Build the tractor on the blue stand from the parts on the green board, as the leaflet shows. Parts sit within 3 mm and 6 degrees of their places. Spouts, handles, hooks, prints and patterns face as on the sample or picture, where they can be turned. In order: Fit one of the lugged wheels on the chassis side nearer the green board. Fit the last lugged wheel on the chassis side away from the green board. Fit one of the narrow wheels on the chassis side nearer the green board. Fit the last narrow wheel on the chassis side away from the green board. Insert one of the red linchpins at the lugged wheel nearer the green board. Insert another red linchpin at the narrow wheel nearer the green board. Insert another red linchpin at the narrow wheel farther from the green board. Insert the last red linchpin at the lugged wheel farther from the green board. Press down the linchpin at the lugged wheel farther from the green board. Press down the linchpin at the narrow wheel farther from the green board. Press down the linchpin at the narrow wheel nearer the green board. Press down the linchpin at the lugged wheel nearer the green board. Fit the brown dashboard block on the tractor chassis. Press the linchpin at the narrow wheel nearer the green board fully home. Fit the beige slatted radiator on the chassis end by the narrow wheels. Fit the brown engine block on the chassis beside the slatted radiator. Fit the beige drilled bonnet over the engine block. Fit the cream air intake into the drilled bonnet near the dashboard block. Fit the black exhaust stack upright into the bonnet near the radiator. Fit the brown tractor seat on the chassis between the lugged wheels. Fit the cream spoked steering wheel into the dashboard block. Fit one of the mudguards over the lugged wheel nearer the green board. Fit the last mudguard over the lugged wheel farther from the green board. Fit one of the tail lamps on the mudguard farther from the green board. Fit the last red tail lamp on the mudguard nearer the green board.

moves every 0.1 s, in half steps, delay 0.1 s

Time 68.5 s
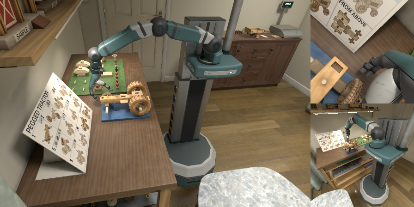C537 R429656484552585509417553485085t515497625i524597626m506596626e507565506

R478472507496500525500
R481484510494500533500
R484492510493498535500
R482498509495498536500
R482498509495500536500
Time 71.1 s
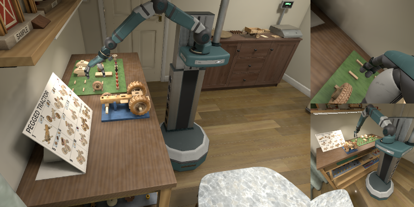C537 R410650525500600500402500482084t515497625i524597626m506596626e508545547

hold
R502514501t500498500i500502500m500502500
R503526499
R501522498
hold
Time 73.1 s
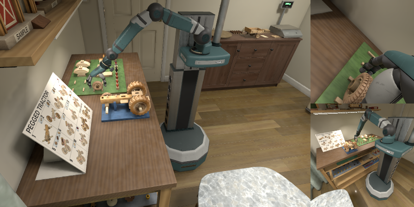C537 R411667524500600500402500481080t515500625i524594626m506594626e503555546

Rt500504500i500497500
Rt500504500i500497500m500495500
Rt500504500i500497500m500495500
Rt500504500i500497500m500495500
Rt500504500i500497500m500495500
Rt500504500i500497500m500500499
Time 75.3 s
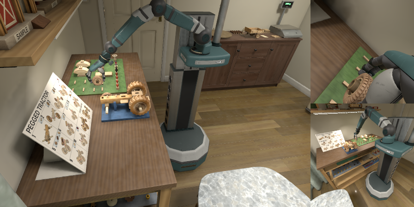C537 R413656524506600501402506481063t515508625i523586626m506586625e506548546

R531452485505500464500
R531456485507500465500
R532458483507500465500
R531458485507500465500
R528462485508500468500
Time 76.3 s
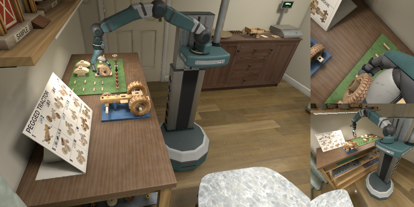C537 R428635518553584510417554484063t515508625i523586626m506586625e506551542

hold
B501500500
B507500500
B518500500
B531500500
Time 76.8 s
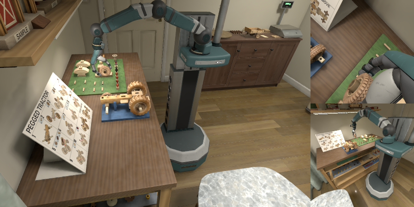C537 R428635516553584510417554484063t515508625i523586626m506586625e506551541

B543500501
B552500501
B559500501
B564500501
B566500501
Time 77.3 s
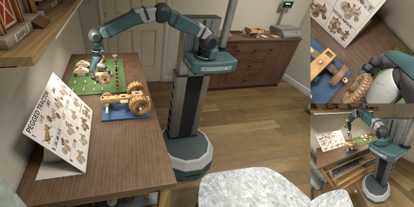C537 R433635491553584510417554484063t515508625i523586626m506586625e510551518

B565500500
B560500500
B554500501
B544500501
B533500500
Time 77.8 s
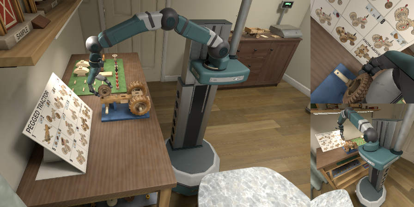C537 R439635459553584510417554484063t515508625i523586626m506586625e517551486

B521500500
hold
hold
hold
hold
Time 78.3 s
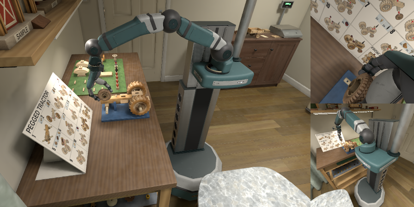C537 R441635452553584510417554483063t515508625i523586626m506586625e519551476

hold
R501520489
R504542480
R505562469
R506572463499500502500
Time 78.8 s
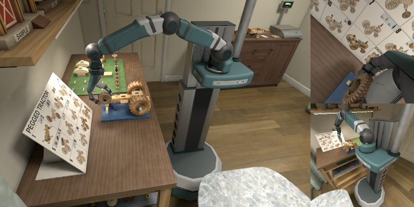C537 R441641449553584510418554483063t515508625i523586626m506586625e518553475

R507576465
R506572471
R503562481
R500550491
R501536498
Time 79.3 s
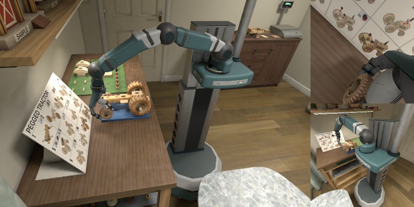C537 R442659442553584510417554483063t515508625i523586626m506586625e515563471

R500522500
R500512500
hold
hold
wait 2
R499498506501498498500
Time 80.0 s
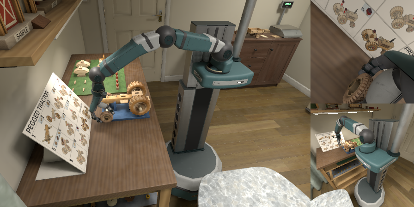C537 R442664442553585509417553483063t515508625i523586626m506586625e514566470

R500498513502498496500
R499498515502500496500
R499498515501500498500
R498500517
R497500514i501492500
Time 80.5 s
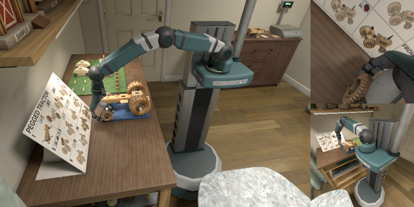C537 R442663445554583511418555483063t515508625i523586626m506586625e514567471

R499500511
hold
hold
hold
R496500512502500496500
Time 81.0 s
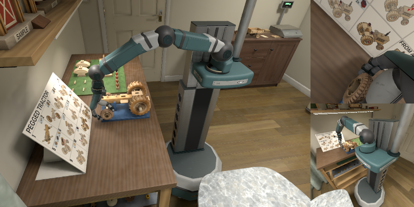C537 R442664447554583511418555483063t515508625i525586626m507586625e513567472

R493500526503502495500
R492500537501502494500
R492500541
R493500535502500496500
R496500525
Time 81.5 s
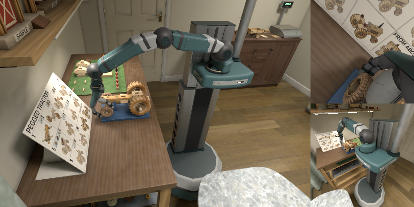C537 R440664453557581511420558484063t515508625i525586626m507586625e512569476

R497500514
hold
hold
hold
Rt501508500i499496500m499495499
R500500500500500500500t500501500i500500501m500499500
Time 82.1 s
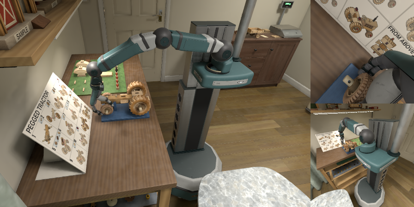C537 R439664457558580511421559485063t515508625i525586626m507586625e511570477

Rt500498500i500502500m500502500
Rt500496500i501504500m500504500
Rt500490500i500510499m500510500
hold
Ri499505500m500505500
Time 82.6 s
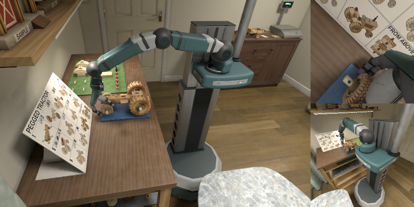C537 R439664457558580511421559485073t515503625i525592626m507591625e511571477

Rt500499500
R495490497i499499500
R482472495
R471456494
R467444494
